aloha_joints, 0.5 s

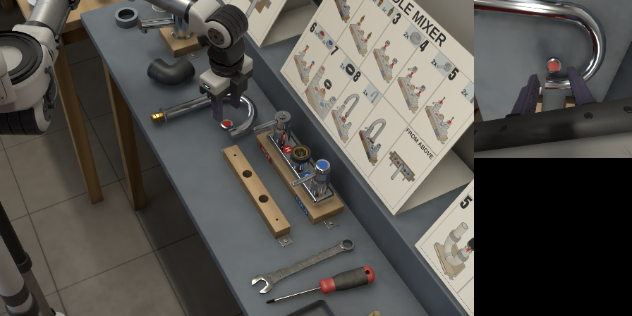R joints -63 95 90 123 86 88 9, 643 8 59, -1 1 -100, 94 35 -1, 42. Torso joints 607. Base. Camera 214 -896 1108, 29 57 -77, 90 -45 0
[-1.094, 1.651, 1.572, 2.149, 1.500, 1.534, 0.158, 0.39, 0.607, 0.000, 0.000, 0.000]

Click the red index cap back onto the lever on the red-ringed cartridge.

[-1.091, 1.603, 1.668, 2.144, 1.593, 1.481, 0.161, 0.39, 0.607, 0.000, 0.000, 0.000]
